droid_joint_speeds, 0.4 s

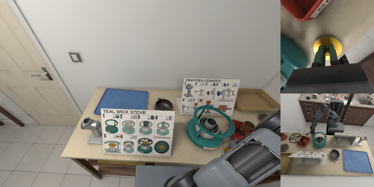R joints 61 43 108 3 24 -13, 286 -396 27, 7 -8 -99, -77 -64 0, 16. Torso joints 578. Base. Head 2 43. Camera 23 169 751, 73 3 -68, 4 -100 0

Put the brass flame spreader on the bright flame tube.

[0.00, -0.06, 0.01, -0.01, 0.04, 0.01, 1.00, 0.000, 0.000, 0.000, 0.000, 0.00, 0.00]
